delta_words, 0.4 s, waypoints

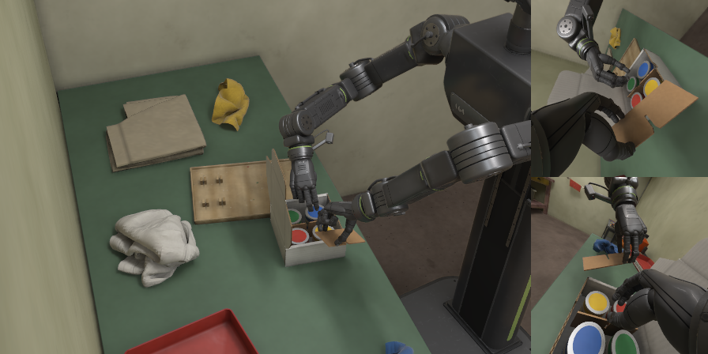R 115 1258 1301, 20 96 -20, -6 -19 -98, 18, tips 12 24 105, 20 54 105, 5 55 106, -8 34 55, -18 33 50. L 147 1224 1163, -39 89 -23, 57 4 -82, 40, tips 13 -14 104, 20 -65 105, 6 -67 105, -9 -35 48, -18 -35 44. Base. Camera 1371, 0 67 74, 100 0 0

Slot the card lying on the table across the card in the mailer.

R right 8 up 6 away 5 tipnear 5 cw 11 tipright 18 open 1t500500500i500500500m500500500r500500500l500500500 L left 3 up 58 away 60 tipnear 11 cw 6 tipleft 16 close 15t501494499i500502500m500504499r500500500l500501501
